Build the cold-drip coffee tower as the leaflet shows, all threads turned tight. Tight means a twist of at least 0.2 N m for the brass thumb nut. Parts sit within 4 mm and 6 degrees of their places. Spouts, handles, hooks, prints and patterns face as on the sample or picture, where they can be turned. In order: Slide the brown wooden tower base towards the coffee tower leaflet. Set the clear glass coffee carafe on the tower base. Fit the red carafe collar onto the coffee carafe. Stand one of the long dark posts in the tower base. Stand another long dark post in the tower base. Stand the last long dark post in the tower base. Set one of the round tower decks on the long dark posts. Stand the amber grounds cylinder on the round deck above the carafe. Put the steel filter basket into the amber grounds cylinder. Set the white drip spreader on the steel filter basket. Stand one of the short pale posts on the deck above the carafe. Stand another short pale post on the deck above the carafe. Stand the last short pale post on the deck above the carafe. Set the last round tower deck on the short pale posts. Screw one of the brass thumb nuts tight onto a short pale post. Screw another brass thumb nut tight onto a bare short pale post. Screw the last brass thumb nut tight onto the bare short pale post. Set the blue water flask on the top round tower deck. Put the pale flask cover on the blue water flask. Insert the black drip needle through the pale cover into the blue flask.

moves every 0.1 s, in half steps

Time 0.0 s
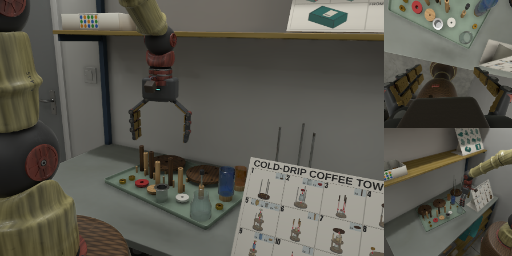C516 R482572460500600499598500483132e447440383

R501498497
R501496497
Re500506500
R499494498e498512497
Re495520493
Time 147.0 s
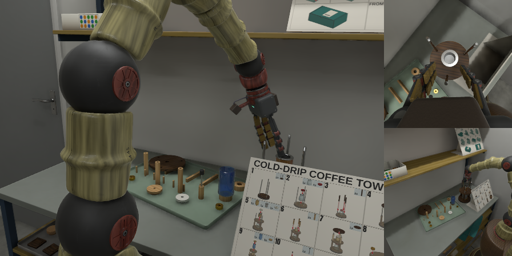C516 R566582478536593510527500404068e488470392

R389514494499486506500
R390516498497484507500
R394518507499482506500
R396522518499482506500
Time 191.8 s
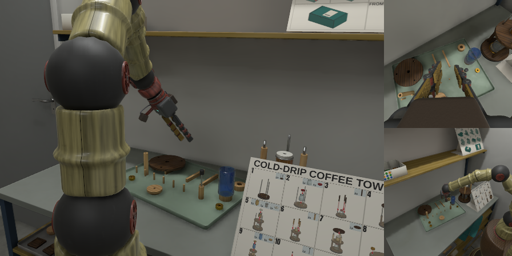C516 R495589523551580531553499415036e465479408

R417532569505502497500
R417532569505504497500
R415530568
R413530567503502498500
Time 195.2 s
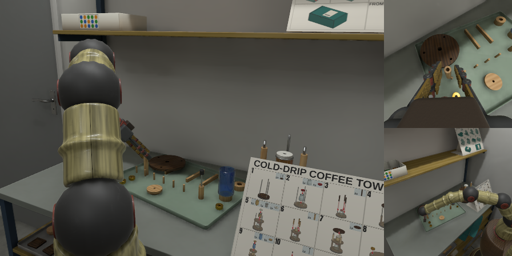C516 R454622555556576532550500413036e442515445

R502514496
R502502499
hold
hold
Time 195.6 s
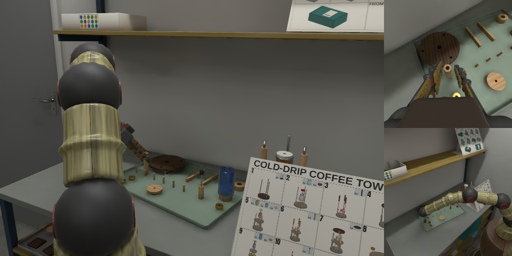C516 R454625555556576532550500413036e442516445

hold
R502496496500500500474
hold
hold
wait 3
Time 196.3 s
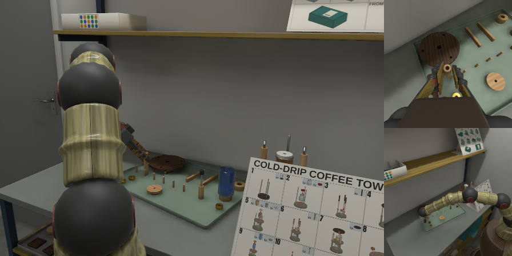C516 R454625555556576532550500413020e442516445

hold
hold
hold
hold
R501480497
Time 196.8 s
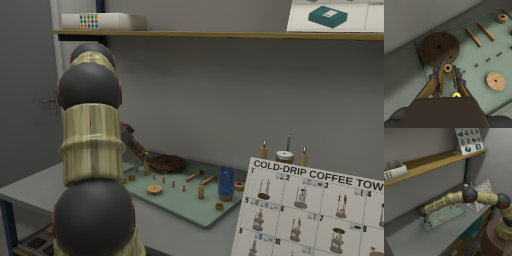C516 R454625555556576532550500413019e442516445

R501464497
R501448497
R504446495
R510454493
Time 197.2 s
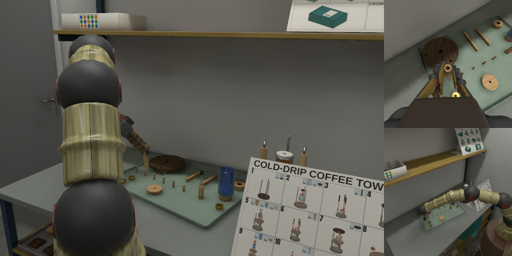C516 R454615555556576532550500413019e443512443

R519466489
R545468477
R571460466
R592454454500502500500
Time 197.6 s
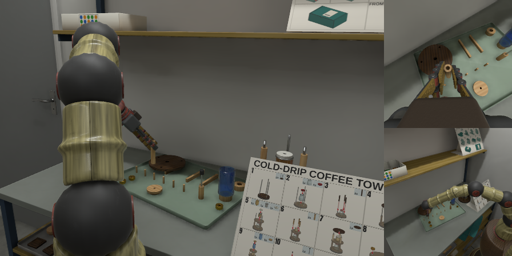C516 R465608550556576532550500413019e448505438

R600452448
R601456450497504499500
R600456451
R601458450
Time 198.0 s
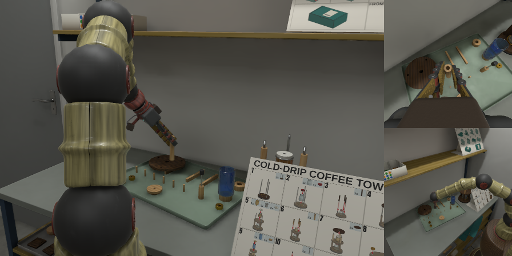C516 R486600540556577531549499413019e458494429

R603456449499502498500
R602456447498504497500
R600456448
R601454450499504498500
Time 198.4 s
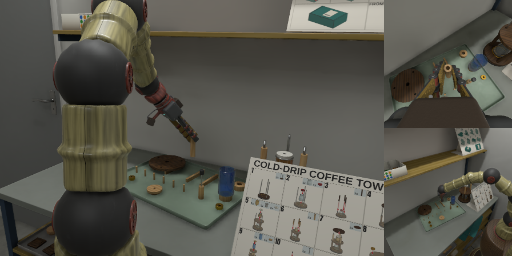C516 R507591530557576529547498412019e466486419

R600450451497504499500
R599446449497504499500
R594442450
R593438451499504498500
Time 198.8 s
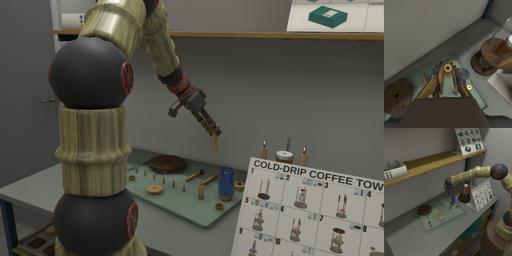C516 R527580521558577528546497411019e473480409

R594436453
R595438454499504498500
R595442454
R598444455499504498500
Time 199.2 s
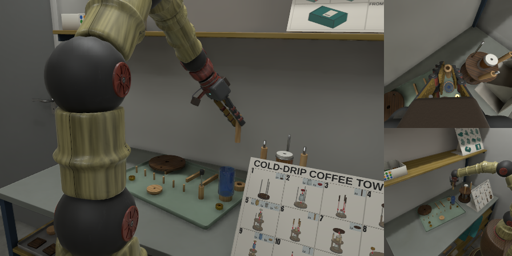C516 R547568512559577526544497410019e478475400

R598446455
R598448455497502499500
R598448455497502499500
R596452456499504498500
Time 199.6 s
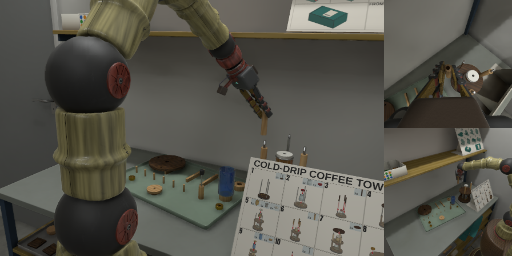C516 R568558503559577524543495410019e483472395

R590458458
R574466464
R558474472
R538484481
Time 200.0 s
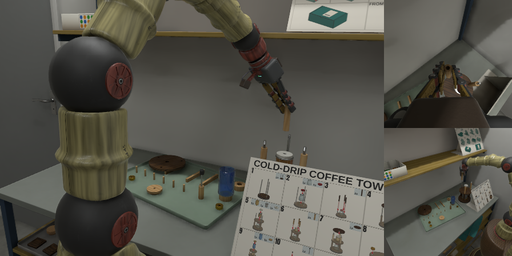C516 R583552496559577523542495409019e487471393

R523492487499500498500
R507498493
hold
hold
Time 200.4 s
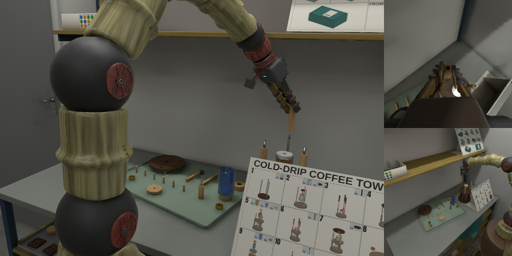C516 R585552496560577523542495409019e488472393

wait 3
R496496498
R494496499
hold
R496498498
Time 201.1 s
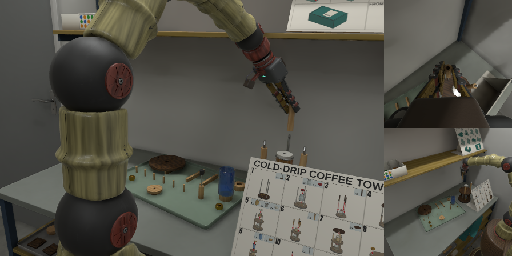C516 R584552496560577523542495409019e488472393

hold
hold
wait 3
R498500497
R498504497
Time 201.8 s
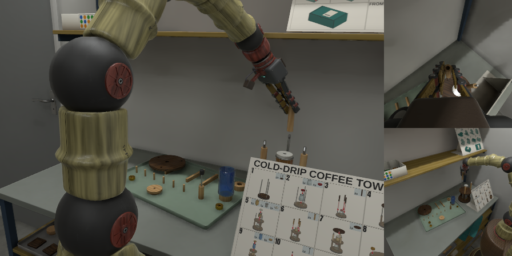C516 R584553495560577523542495409019e488472393

R498508497
R499506498
R497506499
R496506498
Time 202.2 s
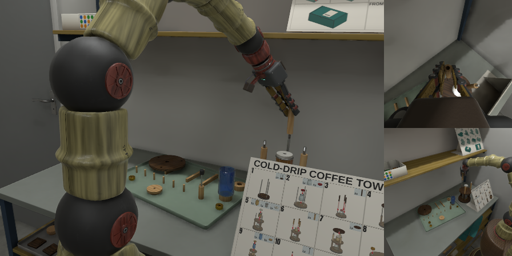C516 R584555496560577523542495409019e489472393

R498508497
R498508497
hold
hold
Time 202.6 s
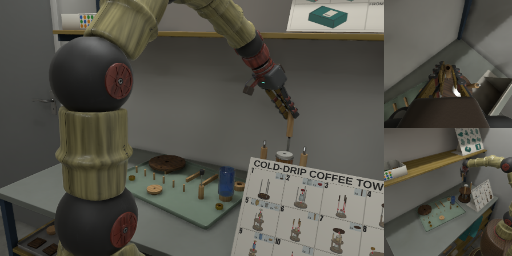C516 R584557495560577523542495409019e489472394

hold
R497500499
R497504502
R497508502
R497512499
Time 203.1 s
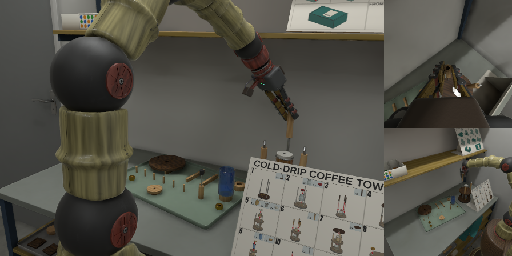C516 R584559496560577522542494409019e489473394

R499518496506500501500
R500522493508500502500
R500526493507500503500
R500536493504500502500
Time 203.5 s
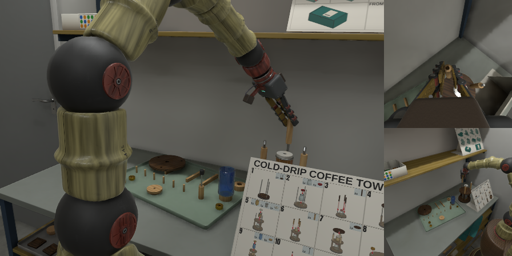C516 R584565495559577526542499409019e489473394

R499556496
R499572498
R499574498
R499564498
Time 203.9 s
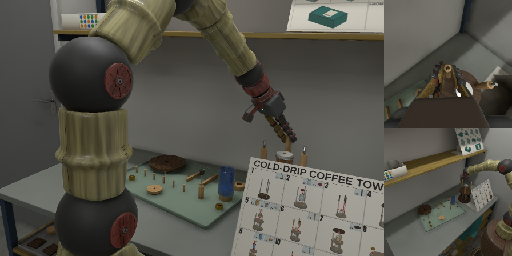C516 R585579495558577526542499409019e492477397

R499548498
R499536498
R497520499
R497512499
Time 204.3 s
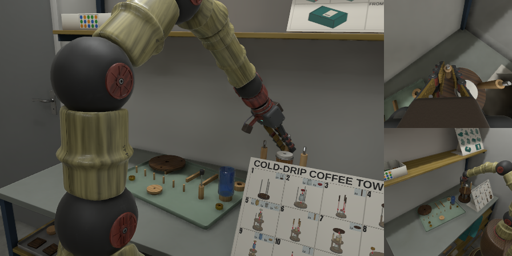C516 R585587495558577526542499409019e494480400

hold
hold
R499498498
hold
R499498498500500500512
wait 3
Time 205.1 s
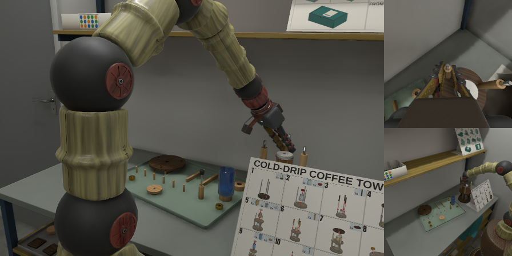C516 R585587495558577526542499409019e494481400

hold
hold
hold
hold
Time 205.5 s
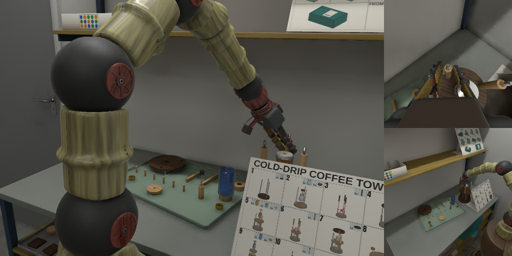C516 R585587495558577526542499409031e494481400

hold
hold
R489486495500500500540
R479472490500500500540
R467452484500500500540
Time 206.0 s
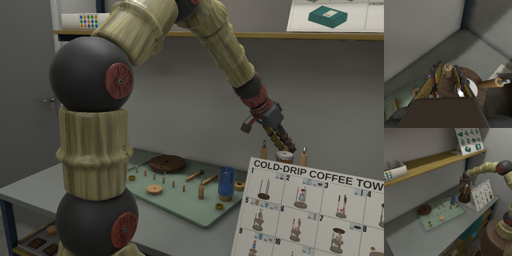C516 R583585494558577526542499409031e492479398

R456438479500500500540
R445428480500498500540
R433428488501494502540
R418436501499484503534
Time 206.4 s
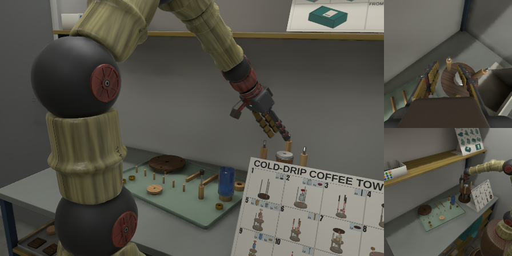C516 R572572491558577528544500410057e484473389

R408446517498476504500
R402460531498468504500
R403472540499462506500
R405482546497460507500
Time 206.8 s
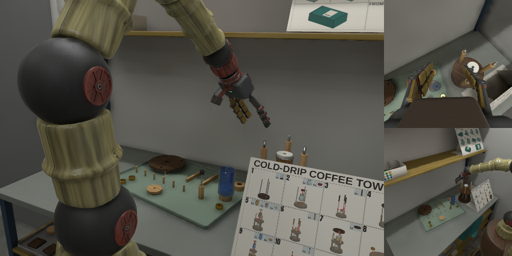C516 R553564496549578538562500421082e477468381

R408486553499460506500
R410496559498460504500
R412502563498460504500
R418504568498460504500
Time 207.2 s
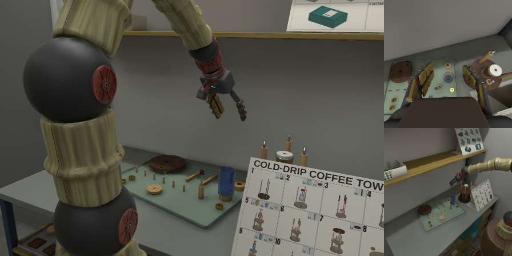C516 R534563508535580548581500441082e476467383

R424506574501460504500
R436516580502460503500
R451522587502458503500
R465534590501458502500
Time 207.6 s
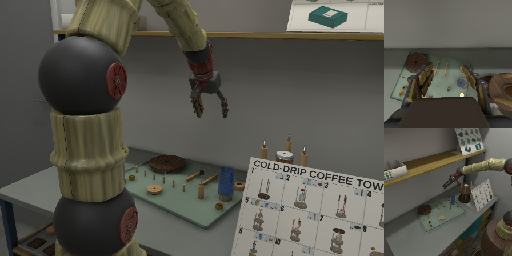C516 R521566524519581555594501466082e478469392

R471546588504458502500
R464554578506460501500
R453556569506460501500
R440554561506460501500
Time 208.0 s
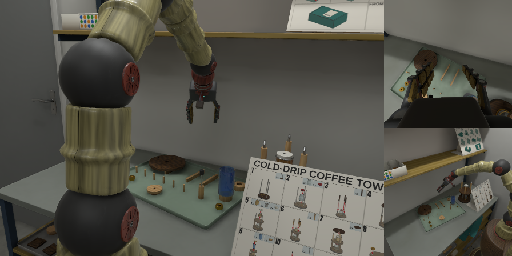C516 R513577541502580559600502493082e482477407

R432554556508460502500
R427554550508460502500
R425556546508460504500
R425556546508460504500
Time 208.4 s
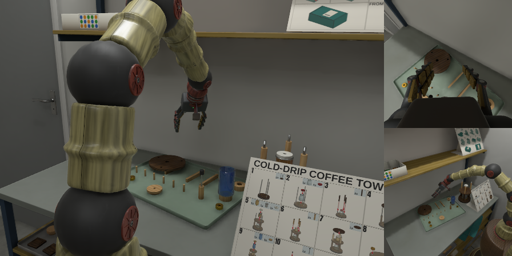C516 R498589552484578560598503521082e484486419

R426558544508460504500
R426560541511460505500
R429562539511460505500
R432566535509462506500
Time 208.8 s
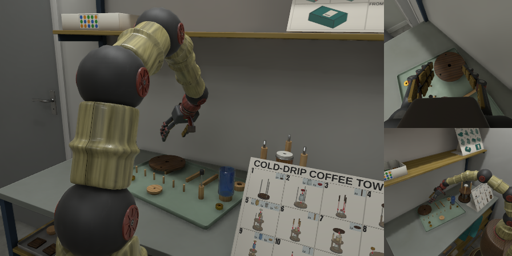C516 R483602561465574557588504548082e485499430

R433568534507462507500
R440576529507468507500
R452578526506474505500
R467570515505484504500
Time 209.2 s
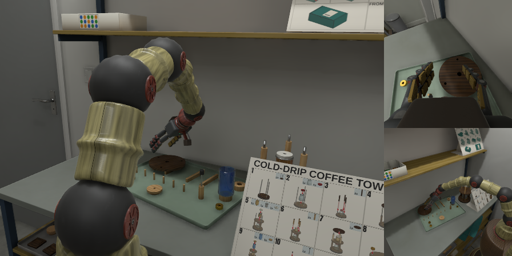C516 R471618567450571550574505567082e486515443

R481556508504492502500
R491538501
R498522497
R501508497
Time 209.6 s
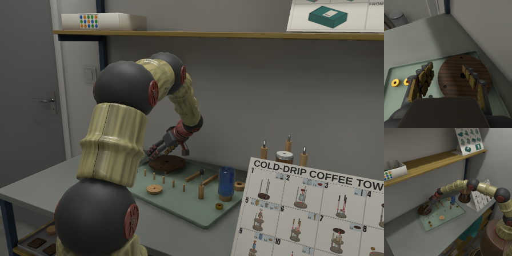C516 R468627569448570549572505570082e486522446

hold
hold
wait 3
R505496497
hold
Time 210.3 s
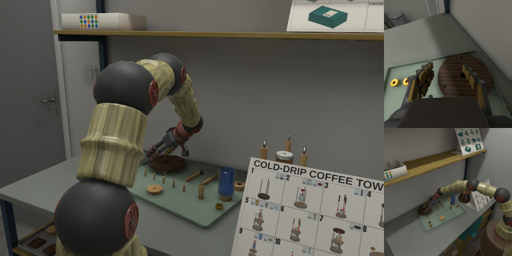C516 R468628569448570549572505569082e486522446

hold
Re505498521
Re505498521
hold
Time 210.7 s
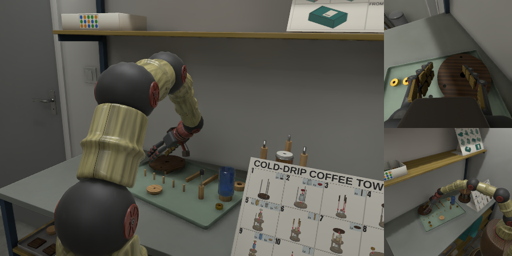C516 R468628569448570549572505569082e486521447

hold
hold
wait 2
R502504496
R502514496
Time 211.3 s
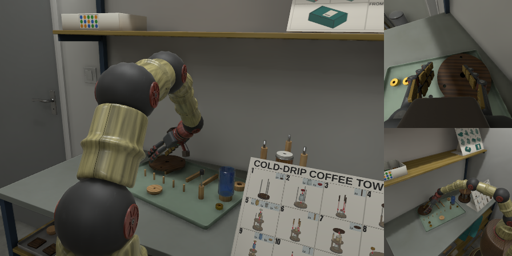C516 R468628569448570549572505569082e486521447

R502520496
R503518498
R502516496
R501514497
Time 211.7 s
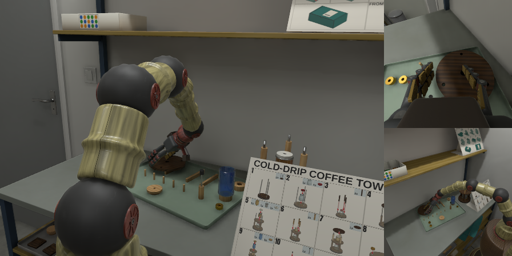C516 R469633568448570549572505569082e487524448

R501510497
R501508497
hold
hold
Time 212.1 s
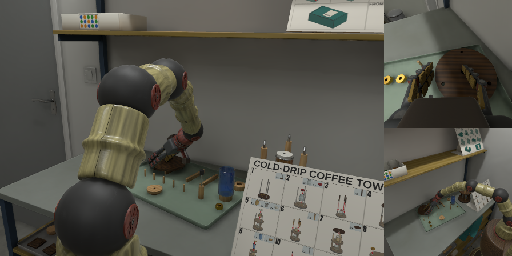C516 R468635568448570549572505569082e487526449

hold
hold
R501496497500500500484
hold
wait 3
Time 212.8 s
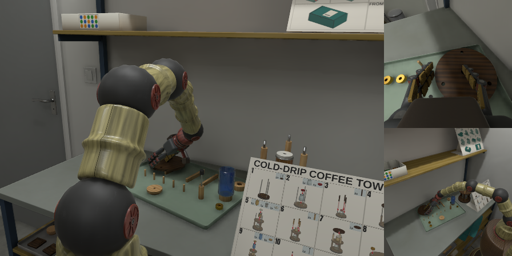C516 R468635568448570549572505569080e487525449

hold
hold
hold
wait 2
R501488497
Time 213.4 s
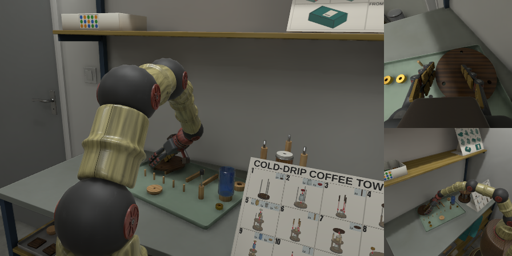C516 R469635568448570549572505569074e487525449

R502476496
R510464490
R522458483
R542450466500502500500
